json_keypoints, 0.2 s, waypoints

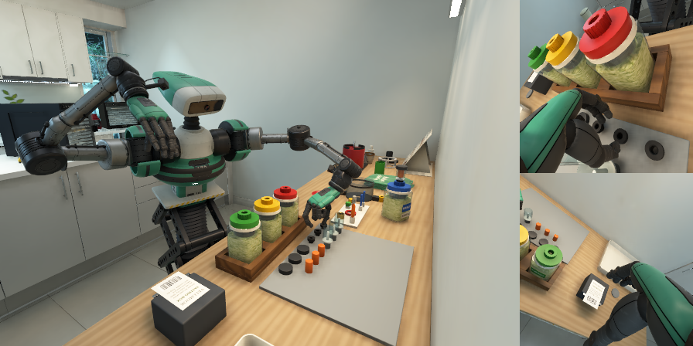R 424 -240 366, 0 -1 -100, 96 27 0, 96, tips 15 -12 123, 21 106 124, 4 106 125, -13 107 122, -28 104 102. L 552 240 64, 0 1 -100, 43 90 1, 37, tips 15 -21 124, 24 -74 125, 6 -73 125, -10 -40 67, -22 -39 60. Base. Camera 1115 -442 491, -77 58 -27, 61 79 -1
{"right": {"points": [423.7, -238.8, 486.0, 368.2, -255.6, 366.0, 479.9, -224.5, 366.0], "thumb": [15.0, -12.1, 123.1], "index": [21.1, 105.7, 124.2], "middle": [4.0, 106.3, 125.3], "ring": [-12.5, 106.7, 121.6], "little": [-28.1, 104.4, 102.2]}, "left": {"points": [551.9, 239.2, 183.9, 564.5, 266.0, 64.1, 539.9, 214.1, 63.7], "thumb": [15.1, -21.0, 123.9], "index": [23.7, -73.6, 125.0], "middle": [6.3, -73.3, 125.3], "ring": [-9.9, -40.1, 66.5], "little": [-21.6, -39.0, 59.9]}, "base": [0.0, 0.0, 0.000]}

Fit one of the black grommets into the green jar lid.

{"right": {"points": [423.5, -239.0, 485.8, 368.0, -255.7, 365.8, 479.7, -224.6, 365.9]}, "left": {"points": [552.7, 240.2, 177.4, 565.6, 266.4, 57.5, 541.5, 213.9, 57.3], "thumb": [15.1, -20.8, 123.9], "index": [23.6, -73.7, 125.0], "middle": [6.3, -73.6, 124.6], "ring": [-10.0, -40.7, 65.8], "little": [-21.4, -39.0, 59.9]}, "base": [0.0, 0.2, 0.000]}
